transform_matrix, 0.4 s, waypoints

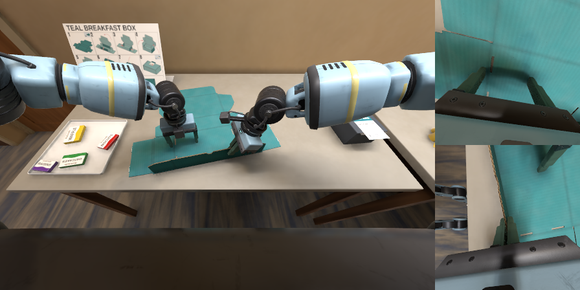R 469 -47 60, -3 38 -93, 97 22 6, 3. L 540 134 15, 0 0 -100, 22 -98 0, 90. Base. Head 0 55. Camera 198 0 481, 57 0 -82, 0 -100 0
right matrix: -0.230 0.973 -0.028 0.469 0.899 0.224 0.377 -0.047 0.373 0.062 -0.926 0.060; gripper: 0.003
left matrix: 0.975 0.222 -0.005 0.540 0.222 -0.975 -0.002 0.134 -0.005 0.000 -1.000 0.015; gripper: 0.090
base: 0.000 0.000 0.000
head: 0.000 0.961

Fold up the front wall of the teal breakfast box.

right matrix: -0.125 0.954 -0.271 0.486 0.923 0.212 0.320 -0.043 0.363 -0.211 -0.908 0.058; gripper: 0.000
left matrix: 0.977 0.212 -0.009 0.540 0.212 -0.977 -0.003 0.134 -0.009 0.001 -1.000 0.008
